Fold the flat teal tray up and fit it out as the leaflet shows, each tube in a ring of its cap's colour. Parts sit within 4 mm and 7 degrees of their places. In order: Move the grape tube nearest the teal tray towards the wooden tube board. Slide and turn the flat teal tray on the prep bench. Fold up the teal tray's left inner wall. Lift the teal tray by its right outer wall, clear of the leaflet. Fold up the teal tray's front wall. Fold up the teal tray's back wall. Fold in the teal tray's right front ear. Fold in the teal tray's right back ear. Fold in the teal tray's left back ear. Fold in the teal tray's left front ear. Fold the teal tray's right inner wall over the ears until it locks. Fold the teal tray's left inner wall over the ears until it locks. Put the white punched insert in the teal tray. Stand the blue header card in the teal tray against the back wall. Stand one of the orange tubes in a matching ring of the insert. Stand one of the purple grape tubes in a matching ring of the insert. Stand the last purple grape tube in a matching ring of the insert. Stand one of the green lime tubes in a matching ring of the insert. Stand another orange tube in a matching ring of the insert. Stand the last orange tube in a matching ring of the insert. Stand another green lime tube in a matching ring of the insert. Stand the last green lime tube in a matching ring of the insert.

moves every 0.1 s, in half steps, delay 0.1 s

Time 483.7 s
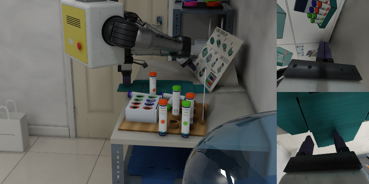C520 R483666742500599485499485401060e551606704 L581658785562578509423562486000e483592814

R502452501e500454500 L500452500e500452500
R500444500e502450501 L500444500e499446502
R500450500e502454501 L500448500e499452502
R500458500e500458500 L500456500e499458502
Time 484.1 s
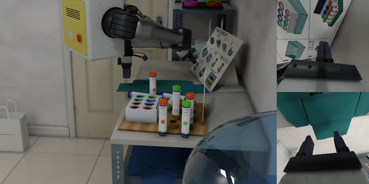C520 R483655742500599485499485401060e551596704 L581646785562578509423562486000e483581814

R500460500e500460500 L500462500e500460500
R498460499e500460500 L500462500e500462500
R500466500e498464499 L500466500e501464498
R500480500e498472499 L500478500e501472498
